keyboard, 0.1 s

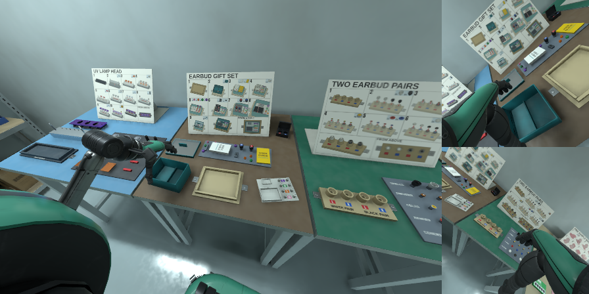R 481 201 -19, 0 100 0, 16 0 99, 96, tips 15 -12 123, 21 106 124, 4 106 125, -13 107 122, -28 104 102. L -228 401 342, 0 100 0, -32 0 -95, 96, tips 15 25 115, 21 -119 116, 4 -119 117, -13 -120 114, -29 -116 93. Base. Camera 484, -4 68 73, 100 5 0

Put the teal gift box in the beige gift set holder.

L> d1 f6 w1
